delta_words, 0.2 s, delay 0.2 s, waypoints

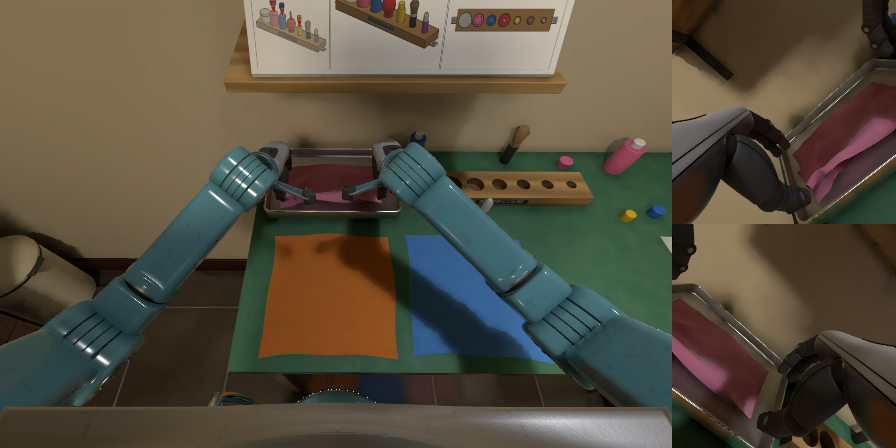R 89 496 429, 0 98 20, 1 -20 98, 55, tips 15 12 124, 21 81 125, 4 82 125. L -107 495 423, 1 98 20, -1 20 -98, 54, tips 15 -12 124, 21 -82 126, 4 -82 126. Base. Head 0 57. Camera 1361, 0 84 54, 100 0 0

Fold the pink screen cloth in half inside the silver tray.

R left 4 down 20 away 8 tipnear 4 close 8t501505500i500497500m500498500 L left 4 down 21 away 15 tipnear 2 close 8t501496500i500504500m500504500 B500500500 E501500
